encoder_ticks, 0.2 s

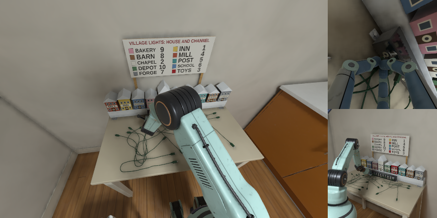R joints -27 45 102 51 -35 32, 611 214 837, 78 -6 -62, 23 -89 39, 2, tips 0 -12 145, 1 1 140, -10 8 145. Torso joints 253. Base. Camera 54 198 1503, 69 -10 -71, -14 -99 0
1744,2561,3209,2629,1649,2415,2,0,-12,145,1,1,140,-10,8,145,253,0,0,2048

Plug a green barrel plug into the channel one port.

1748,2566,3192,2638,1660,2399,0,0,1,138,-5,-3,136,4,-2,135,253,0,0,2048
